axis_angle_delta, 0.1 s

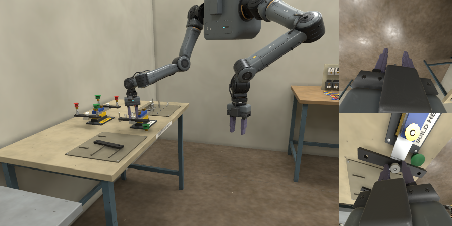R 522 -280 89, 0 0 -100, -94 35 0, 35. L 301 371 137, 0 0 -100, 30 -96 0, 41. Base. Camera 1145 1121 544, -52 -81 -28, -84 54 -3

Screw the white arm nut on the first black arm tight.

right position: 0.0 0.0 0.0; rotation: 0.00 -0.02 1.00 25.7
left position: 0.0 0.0 0.0
base: 0.0 0.0 0.0
